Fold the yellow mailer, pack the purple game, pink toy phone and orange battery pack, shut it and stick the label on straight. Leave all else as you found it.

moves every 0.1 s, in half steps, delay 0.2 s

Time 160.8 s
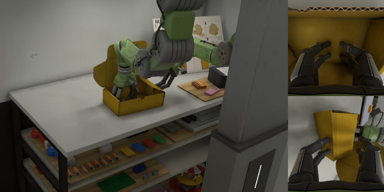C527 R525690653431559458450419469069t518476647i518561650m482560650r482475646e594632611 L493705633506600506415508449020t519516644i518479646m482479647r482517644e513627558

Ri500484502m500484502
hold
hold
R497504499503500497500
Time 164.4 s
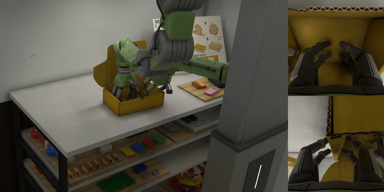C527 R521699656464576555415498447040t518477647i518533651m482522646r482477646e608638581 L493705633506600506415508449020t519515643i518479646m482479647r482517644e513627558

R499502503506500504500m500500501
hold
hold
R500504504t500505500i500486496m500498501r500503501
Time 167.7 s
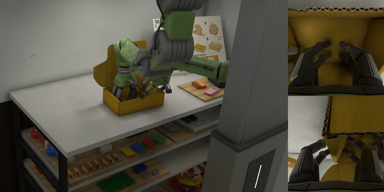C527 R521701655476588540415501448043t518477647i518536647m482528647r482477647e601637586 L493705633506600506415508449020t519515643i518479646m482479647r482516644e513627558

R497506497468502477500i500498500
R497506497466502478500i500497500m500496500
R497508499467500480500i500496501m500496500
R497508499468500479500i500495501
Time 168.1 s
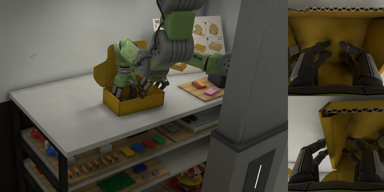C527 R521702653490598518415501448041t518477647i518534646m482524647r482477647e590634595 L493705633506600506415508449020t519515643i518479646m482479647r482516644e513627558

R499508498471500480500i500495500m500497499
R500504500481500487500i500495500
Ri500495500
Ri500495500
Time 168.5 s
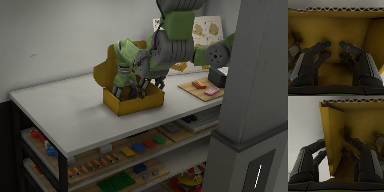C527 R521703652501600501415501447036t518477647i518529647m482522646r482477647e580630603 L493705633506600506415508449020t519515643i518479646m482479647r482516644e513627558

Ri500495500 L504524494
Rt500504500i500497500m500499500r500504500
R499502503496502506500t500506500i500495500m500500501r500506500
R503500505491502513500t500506500i500494500m500500501r500506500
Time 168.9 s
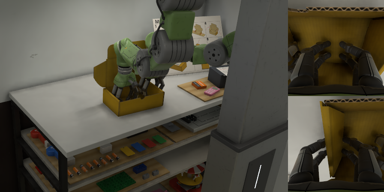C527 R521703652501600501415502447030t518478647i518524647m482523646r482478647e579630604 L493705633506600506415508449020t519515643i518479646m482479647r482516644e513627558

R505498506489500518500t500503499i500496499m500496499r500505498
R505498506489498518500t500508496i500487495m500485495r500512495
R507496506488500521500t500514494i500478491m500479492r500520491
R508496507486500522500t500515493i500477490m500478491r500521490
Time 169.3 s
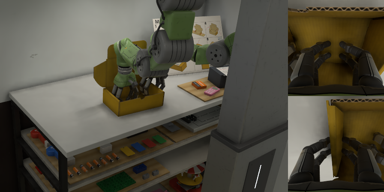C527 R522703652488599492416485448022t518483646i518521646m482521646r482483646e583631604 L493705633506600506415508449020t519515643i518479646m482479647r482516644e513627558

R509494509486500522500t500513494r500520491
R508492507488500521500t500511495i500477490r500518492
R505490506493500514500i500481491m500482492r500516493
R503492505497500508500t500510496i500485493m500486494r500517493
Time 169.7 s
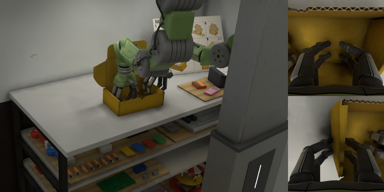C527 R523703653473595483419468451006t518489643i518511643m482511643r482489644e587632604 L493705633506600506415508449020t519515643i518479646m482479647r482516644e513627558

Ri500487495m500488496 L503524492
R501494502500500500500t500509497m500488495
R497494499506500489500
R495496498514500478500i500485493m500487494
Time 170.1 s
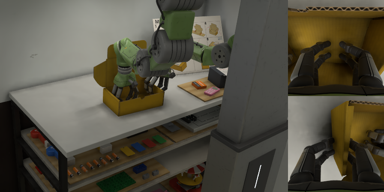C527 R524703654471594482420466451006t518490644i518512644m482512644r482490644e588632604 L493705633506600506415509449020t519515643i518479646m482479647r482516644e513627558

R495498498515500475500
R496500500514500478500
R497500499509500487500t500509496i500487494
hold
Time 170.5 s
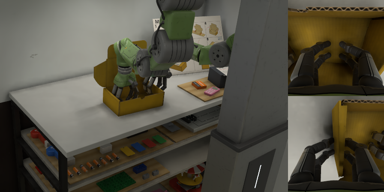C527 R523703654488599492415485449005t518490644i518511644m482511644r482490644e584631604 L493705633506600506415508449020t519515643i518479646m482479647r482516644e513627558

hold
Rt500507497i500490496m500491497r500512495
Rt500502499i500497499m500497499r500504499
Rt500499500i500501500m500501500r500499500
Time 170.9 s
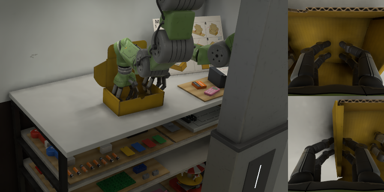C527 R523703653489599493415487449005t518490644i518511644m482511644r482490645e584631604 L493705633506600506415508449020t519515643i518479646m482479647r482516644e513627558

Rt500499500i500501500m500501500
Rt500498500i500502500m500502500r500499500
Rt500498500i500502500m500502500r500498500
Rt500495500i500505500m500505500r500494500
Rt500493501i500507501m500507501r500492500
Ri500506502m500506502r500493501
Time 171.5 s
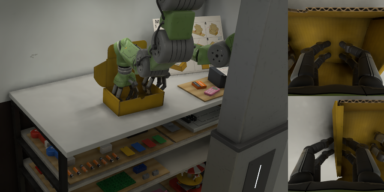C527 R523703653489599494415487449013t518486645i518514644m482515644r482486645e584631604 L493705633506600506415508449020t519515643i518479646m482479647r482516644e513627558

Rt500496501i500504502m500504502
Rt500497501i500503501m500503501r500497501
hold
hold
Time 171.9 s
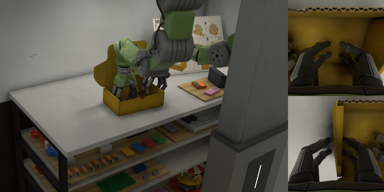C527 R523703653489599494415487449027t518479646i518521646m482521646r482479646e584631604 L493705633506600506415508449020t519515643i518479646m482479647r482516644e513627558

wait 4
R499502498
hold
R500500500
hold
R500494500
R501462497501500497500
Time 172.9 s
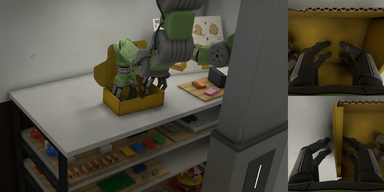C527 R523703653489599494415487449028t518478646i518522646m482522646r482478646e584631604 L493705633506600506415508449020t519515643i518479646m482479647r482516644e513627558

R502426499502500495500
R505414502499500498500
R512420508496500506500
R522448519488498517500
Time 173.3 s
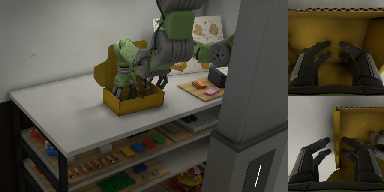C527 R524692653491599495415489448028t518478646i518522646m482522646r482478646e585628603 L493705633506600506415508449020t519515643i518479646m482479647r482516644e513627559

R529476529481498526500
R530490532479500532500
R529494530479500532500
R529494530479500532500
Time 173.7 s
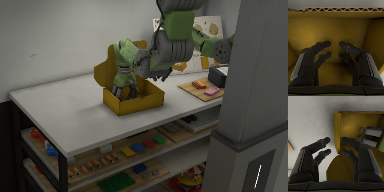C527 R529682658473595484419468450028t518478646i518522646m482522646r482478646e589627605 L493705633506600506415509449020t519515643i518479646m482479647r482516644e513627558

R528492531481500531500e516502530
R528492531481500531500e516500535
R529494530479500532500e516496539
R528494531479500532500e514490544
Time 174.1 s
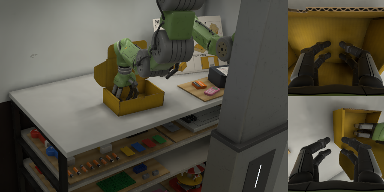C527 R534680664454584472428446456028t518478646i518522646m482522646r482478646e593627611 L493705633506600506415508449020t519515643i518479646m482479647r482516644e513627558

R522496534480500529500e513490551 Le500504496
R508494542482500528500
R493496547485500525500
R470496531491500515500
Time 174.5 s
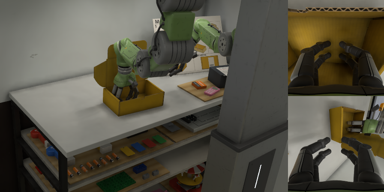C527 R539678671436566460444425466028t518478646i518522646m482522646r482478646e595624624 L493705633506600506415508449020t519515643i518479646m482479647r482516644e513627558

R452498511
R447500489
R452500478
R471500480
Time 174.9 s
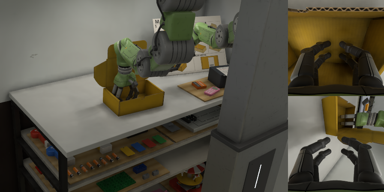C527 R531677676430557456452418470028t518478646i518522646m482522646r482478646e592622631 L493705633506600506415508449020t519515643i518479646m482479647r482516644e513627558

hold
hold
hold
hold
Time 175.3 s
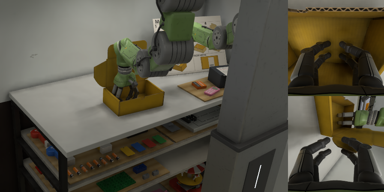C527 R527677673430557457451418470028t518478646i518522646m482522646r482478646e591623628 L493705633506600506415508449020t519515643i518479646m482479647r482516644e513627558

R507500492500502500500
R516500482
R520500471
R521500464
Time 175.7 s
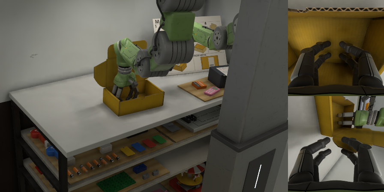C527 R529677672430557458451418470028t518478646i518522646m482522646r482478646e592624626 L493705633506600506415508449020t519515643i518479646m482479647r482516644e513627558

R517500461
R511500462
R501500460
R494502459
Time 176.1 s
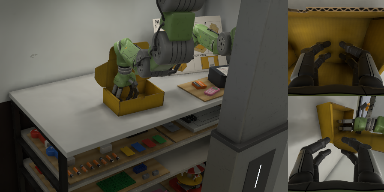C527 R533677665430558458451418470028t518478646i518522646m482522646r482478646e595627617 L493705633506600506415508449020t519515643i518479646m482479647r482516644e513627558

R486502460m500501501
R476500463
R470500468m500502501
R464502475m500503501
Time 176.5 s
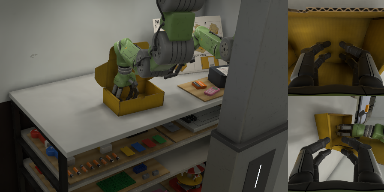C527 R531677656430557458451418471028t518478646i518522646m482520646r482478646e596629609 L493705633506600506415508449020t519515643i518479646m482479647r482516644e513627558

R459502482
R455500488m500504501
R454500497
R455500503m500505501
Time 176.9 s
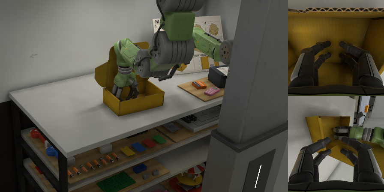C527 R524677651430557457451418471028t518478646i518522646m482520646r482478646e594630608 L493705633506600506415508449020t519515643i518479646m482479647r482516644e513627558

R455500512m500505501
R458500519m500504501
R467500524
R475500522m500503501
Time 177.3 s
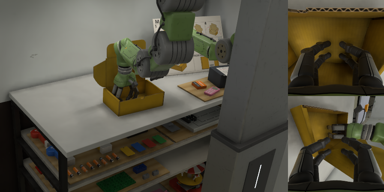C527 R514677653430557457451418471028t518478646i518522646m482522646r482478646e590629612 L493705633506600506415508449020t519515643i518479646m482479647r482516644e513627558

R485500516
Rm500501501
R518500481m500498499
R543500456m500497499
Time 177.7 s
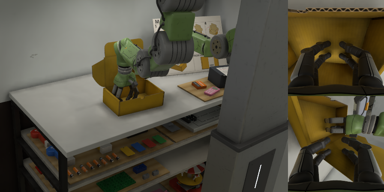C527 R510678657430557457451418471028t518478646i518522646m482525647r482478646e588627616 L493705633506600506415508449020t519515643i518479646m482479647r482516644e513627558

R563500455m500497499 L504524489
R572500469501500497500
R563502475506498489500m500499500
R551502477510498480500
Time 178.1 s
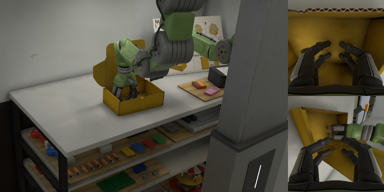C527 R520677649430558458451418470028t518478646i518522646m482522646r482478646e595630605 L493705633506600506415509449020t519515643i518479646m482479647r482516644e513627558

R544500475515500475500
R540500477513500476500 L504526489
R526500484508498483500
hold
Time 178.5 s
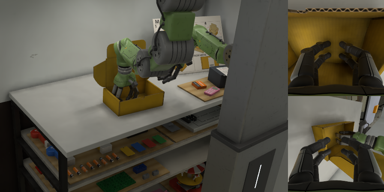C527 R533678644441572465438431463028t518478646i518522646m482522646r482478646e599630595 L493705633506600506415509449020t519515643i518479646m482479647r482516644e513627558

hold
hold
hold
hold
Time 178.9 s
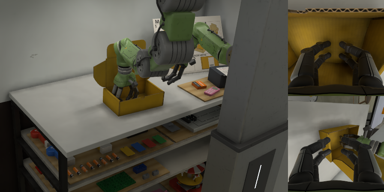C527 R534678643443574465436433462028t518478646i518522646m482522646r482478646e599630594 L493705633506600506415508449020t519515643i518479646m482479647r482516644e513627558

R509500533496500506500
R518500567492500512500
R521502585491500515500
R521502589491500515500
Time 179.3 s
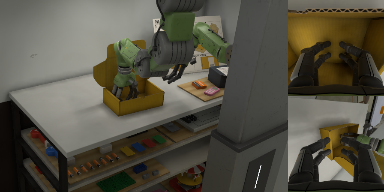C527 R536678650440570463440429464028t518478646i518522646m482522646r482478646e598629601 L493705633506600507415509449020t519515643i518479646m482479647r482516644e513627558

R521500589490500516500
R514500588491500515500
R490500579495500509500
R468500565497500503500
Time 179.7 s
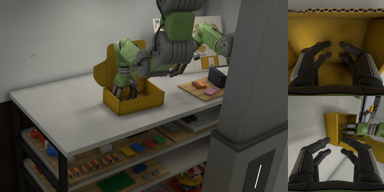C527 R540678672431558457450419470028t518478646i518522646m482522646r482478646e597624622 L493705633506600506415508449020t519515643i518479646m482479647r482516644e513627558

R455500532
R452500500502502499500
R454502482
R460500476
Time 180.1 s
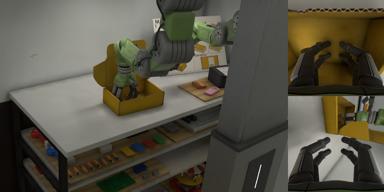C527 R532677678430557456451418471028t518478646i518522646m482522646r482478646e592620633 L493705633506600506415508449020t519515643i518479646m482479647r482516644e513627558

R475500485
R491500495
hold
hold
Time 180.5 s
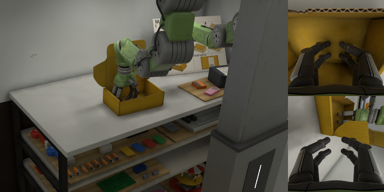C527 R527677674430557457451418470028t518478646i518522646m482522646r482478646e591621630 L493705633506600506415508449020t519515643i518479646m482479647r482516644e513627558

R507500490
R515500480
R520502471
R522500466
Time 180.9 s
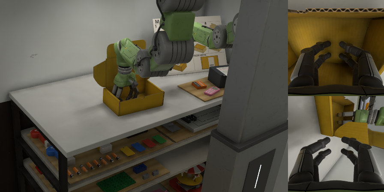C527 R529677672430557457451418470028t518478646i518522646m482522646r482478646e592623627 L493705633506600506415508449020t519515643i518479646m482479647r482516644e513627558

R517500461
R510502460
R501502460
R493500461
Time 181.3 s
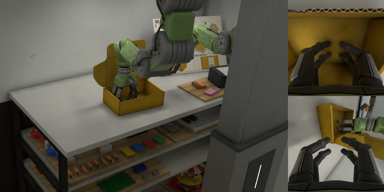C527 R533677664430558457451418470028t518478646i518522646m482522646r482478646e595626618 L493705633506600506415508449020t519515643i518479646m482479647r482516644e513627558

R485500463
R477500464
R469500470
R465502477
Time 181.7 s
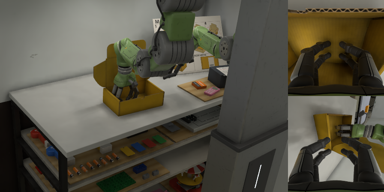C527 R530677656430558457451418470028t518478646i518522646m482522646r482478646e596628611 L493705633506600506415508449020t519515643i518479646m482479647r482516644e513627558

R461502483m500501500
R456500490
R454500497
R457500502
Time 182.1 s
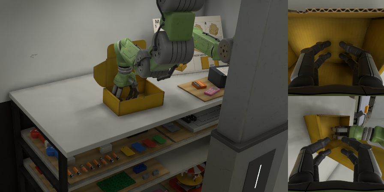C527 R522677652430557457451418470028t518478646i518522646m482521646r482478646e594629609 L493705633506600506415508449020t519515643i518479646m482479647r482516644e513627558

R457500511m500502501
R460502518
R467500524
R475500522m500502501
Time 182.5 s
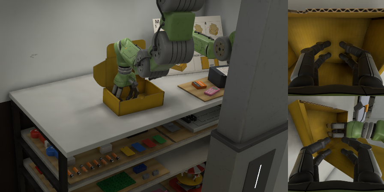C527 R513678654430557456451418470028t518478646i518522646m482521646r482478646e589627614 L493705633506600506415508449020t519515643i518479646m482479647r482516644e513627558

R483500516
R494500507m500501500
R517500479m500500499
R543500456
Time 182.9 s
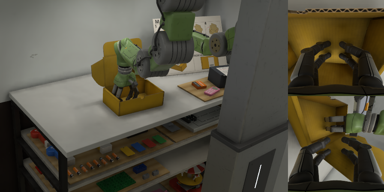C527 R510678658430557456451418471028t518478646i518522646m482523647r482477646e587626618 L493705634506600506415508449020t519515643i518479646m482479647r482516644e513627558

R564500457
R572500469502500499500m500499500
R565502474506500489500
R552502474512498479500
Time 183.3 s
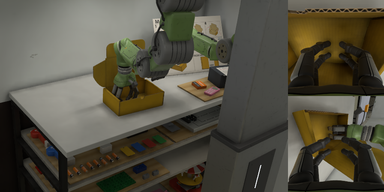C527 R522677650430558458450419470028t518478646i518522646m482522646r482478646e595629606 L493705634506600506415509449020t519515643i518479646m482479647r482516644e513627558

R547500472515498475500 L504528489
R541500474513498476500
R526500484508498483500
hold
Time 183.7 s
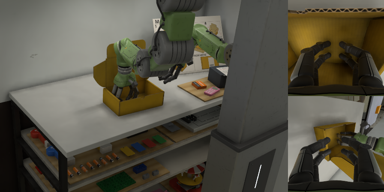C527 R533678644442573465438432461028t518478646i518522646m482522646r482478646e599629596 L493705634506600506415509449020t519515643i518479646m482479647r482516644e513627559

R501502502499500498500
hold
hold
hold
